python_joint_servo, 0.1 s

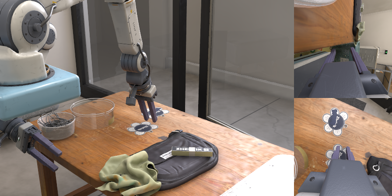R joints -17 68 96 0 -7 0, 785 -30 479, 37 11 -92, 29 -96 0, 20. L joints 16 107 126 -72 -76 34, 427 -6 456, 23 -89 -38, 9 -37 92, 50. Torso joints 481. Camera -44 -890 1018, 64 68 -36, 72 -69 -2
right.servo_j([-0.297, 1.194, 1.669, -0.001, -0.124, 0.000])
right.gripper.move(0.020)
left.servo_j([0.280, 1.869, 2.191, -1.264, -1.318, 0.599])
left.gripper.move(0.050)
torso.move(0.481)

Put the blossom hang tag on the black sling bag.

right.servo_j([-0.298, 1.204, 1.658, -0.010, -0.122, 0.011])
left.servo_j([0.309, 1.883, 2.175, -1.284, -1.306, 0.606])
